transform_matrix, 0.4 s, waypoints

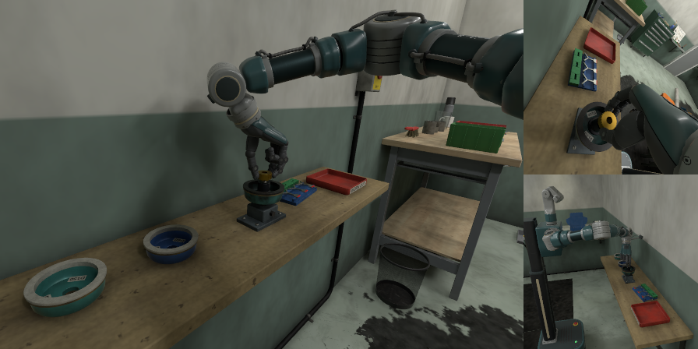R 566 -200 974, 0 -2 -100, -28 -96 2, 27, tips 16 26 124, 23 68 125, 5 68 125, -10 40 62, -21 39 56. Base. Camera 166 260 1165, 63 -71 -31, -74 -67 5
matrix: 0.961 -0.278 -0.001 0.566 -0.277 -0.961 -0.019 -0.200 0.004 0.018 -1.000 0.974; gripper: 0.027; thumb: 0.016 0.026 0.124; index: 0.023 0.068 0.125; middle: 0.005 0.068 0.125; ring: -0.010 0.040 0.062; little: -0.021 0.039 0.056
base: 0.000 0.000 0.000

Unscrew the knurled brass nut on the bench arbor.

matrix: 0.971 0.237 0.002 0.565 0.237 -0.971 -0.016 -0.201 -0.002 0.016 -1.000 0.973; gripper: 0.013; thumb: 0.016 0.039 0.120; index: 0.022 0.062 0.124; middle: 0.006 0.063 0.122; ring: -0.010 0.041 0.057; little: -0.021 0.040 0.052
